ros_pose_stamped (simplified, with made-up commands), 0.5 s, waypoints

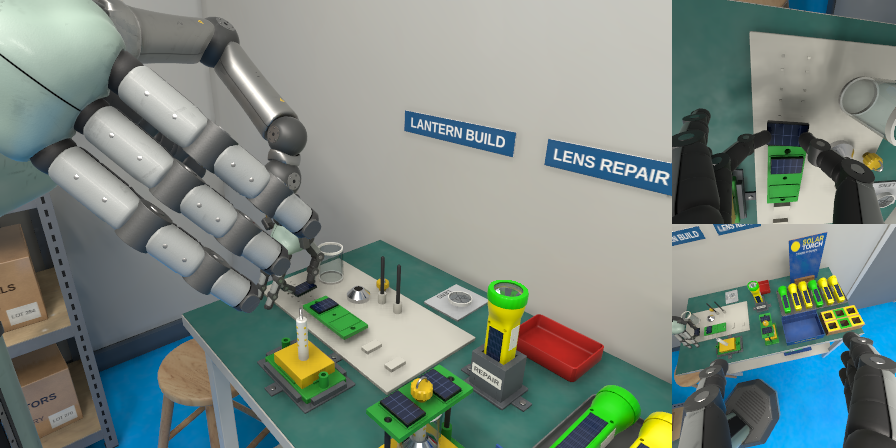R 457 -203 484, 53 43 -73, 60 -80 -3, 126, tips 0 -75 145, 23 74 147, 0 74 147, -23 74 147. L 355 408 59, 10 5 -99, 70 71 10, 31, tips 0 26 144, 23 -86 141, 0 -22 145, -23 -90 139. Base. Camera 569 -464 587, -14 90 -41, 99 14 -2
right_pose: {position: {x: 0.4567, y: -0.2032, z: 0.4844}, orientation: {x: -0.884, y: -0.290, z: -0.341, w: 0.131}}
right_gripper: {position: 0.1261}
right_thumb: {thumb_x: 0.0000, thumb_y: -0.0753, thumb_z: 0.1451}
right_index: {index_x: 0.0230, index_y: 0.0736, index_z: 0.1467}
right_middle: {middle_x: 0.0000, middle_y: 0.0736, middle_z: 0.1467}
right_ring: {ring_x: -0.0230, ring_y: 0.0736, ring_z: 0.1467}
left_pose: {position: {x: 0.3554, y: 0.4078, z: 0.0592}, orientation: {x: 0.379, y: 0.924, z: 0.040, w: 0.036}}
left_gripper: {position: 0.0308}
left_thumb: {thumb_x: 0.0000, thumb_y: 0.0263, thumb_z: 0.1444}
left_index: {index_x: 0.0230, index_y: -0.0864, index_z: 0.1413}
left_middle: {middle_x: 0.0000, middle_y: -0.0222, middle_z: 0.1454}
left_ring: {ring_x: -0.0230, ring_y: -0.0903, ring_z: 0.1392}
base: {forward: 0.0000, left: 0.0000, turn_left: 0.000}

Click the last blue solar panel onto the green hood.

right_pose: {position: {x: 0.4572, y: -0.2040, z: 0.4841}, orientation: {x: -0.884, y: -0.290, z: -0.341, w: 0.132}}
left_pose: {position: {x: 0.4380, y: 0.3392, z: 0.0797}, orientation: {x: 0.380, y: 0.923, z: 0.050, w: 0.044}}
left_gripper: {position: 0.0162}
left_thumb: {thumb_x: 0.0000, thumb_y: 0.0212, thumb_z: 0.1430}
left_index: {index_x: 0.0230, index_y: -0.0821, index_z: 0.1434}
left_middle: {middle_x: 0.0000, middle_y: -0.0159, middle_z: 0.1441}
left_ring: {ring_x: -0.0230, ring_y: -0.0893, ring_z: 0.1402}
base: {forward: 0.0000, left: -0.0001, turn_left: 0.000}
